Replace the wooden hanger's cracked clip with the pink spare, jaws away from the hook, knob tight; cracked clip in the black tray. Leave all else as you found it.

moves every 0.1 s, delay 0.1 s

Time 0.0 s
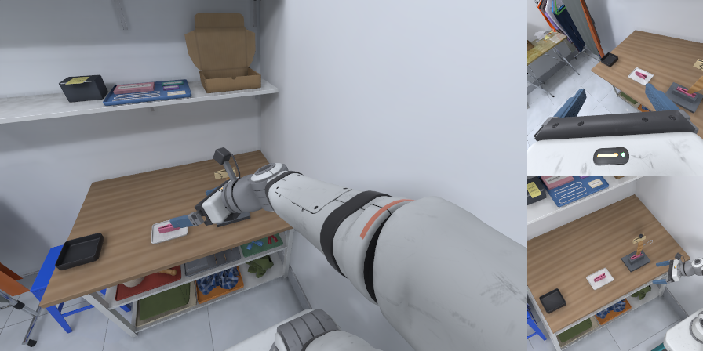C537 R458590336419552528541515590110e535524240

hold
B504500500
B515500500
B528500500
B536500500
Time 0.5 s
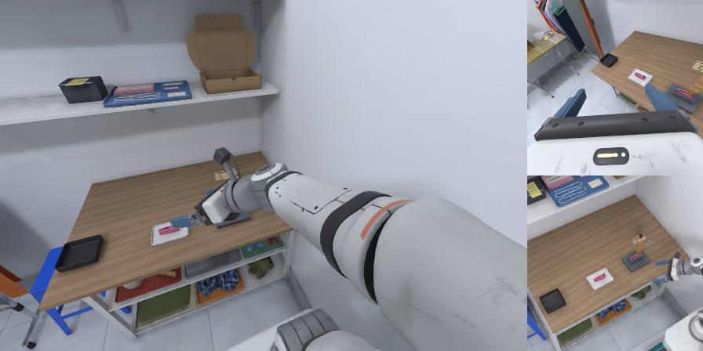C537 R458590336419552528541515590110e534524240

B536500500
B529500500
B516500500
hold
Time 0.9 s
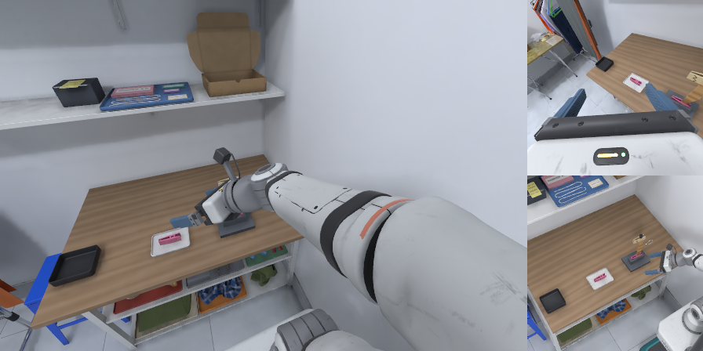C538 R459590336420552528541515590110e535524239

hold
hold
hold
hold
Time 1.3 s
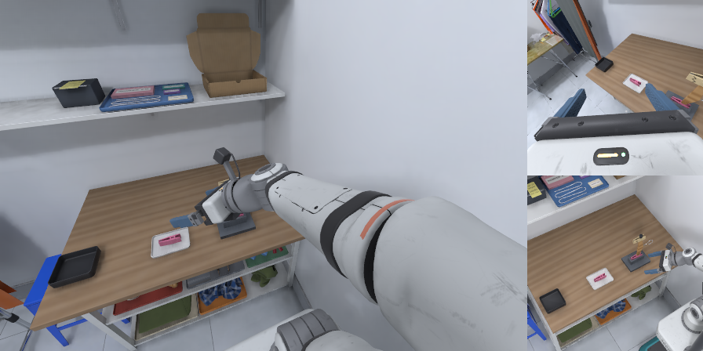C537 R458590336419552528541515590110e535524240

hold
hold
R501503507498500498500
R502505516495499495460
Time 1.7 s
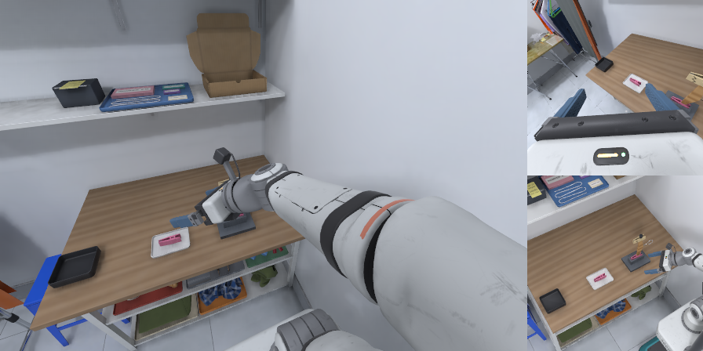C537 R459590337420553528541515590110e534524241

R503510531491498491460
R504514542488497487460
R506517549487496484460
R507518551488496483460
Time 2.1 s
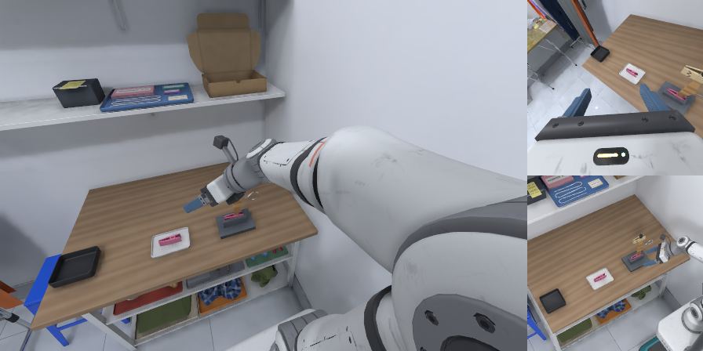C537 R461596355431572513540522589076e526518262

R508518551489496482500
R508517551490497480500
R508517552492498479500
R508517553495498478500
